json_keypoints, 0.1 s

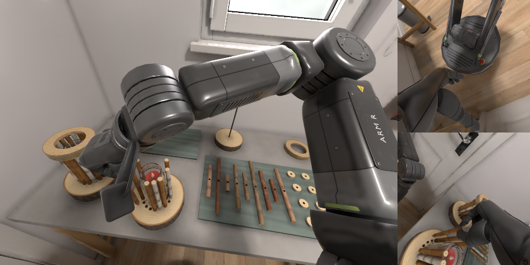R 377 33 991, 18 -5 -98, 42 91 3, 0, tips 16 36 124, 16 58 126, 6 45 63, -10 42 56, -22 42 51. L 220 263 639, 16 45 -88, 38 79 48, 96, tips 15 12 123, 21 -106 124, 4 -106 125, -13 -107 122, -28 -104 102. Base. Head -24 32. Camera 158 -36 1271, 68 -35 -65, -40 -91 7
{"right": {"points": [355.4, 39.3, 1109.1, 372.7, 24.0, 990.9, 381.4, 42.4, 991.6], "thumb": [15.5, 36.3, 124.3], "index": [16.1, 58.0, 125.8], "middle": [6.4, 45.4, 63.1], "ring": [-10.5, 42.0, 56.3], "little": [-22.1, 42.3, 50.8]}, "left": {"points": [200.6, 208.2, 744.2, 241.8, 308.6, 666.8, 198.1, 216.6, 611.2], "thumb": [15.1, 12.0, 123.1], "index": [21.1, -105.7, 124.2], "middle": [4.0, -106.2, 125.3], "ring": [-12.5, -106.9, 121.5], "little": [-28.1, -104.4, 102.2]}, "base": [0.0, 0.0, 0.000], "head": [-0.423, 0.558]}

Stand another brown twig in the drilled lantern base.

{"right": {"points": [356.5, 34.0, 1108.2, 374.2, 19.6, 990.0, 382.7, 37.7, 990.8], "thumb": [16.9, 47.7, 120.6], "index": [17.8, 46.7, 121.8], "middle": [6.3, 44.9, 63.2], "ring": [-10.2, 41.8, 56.5], "little": [-21.7, 42.3, 50.6]}, "left": {"points": [200.6, 208.0, 744.3, 241.7, 308.4, 667.0, 198.0, 216.5, 611.3]}, "base": [-0.1, 0.1, 0.000]}
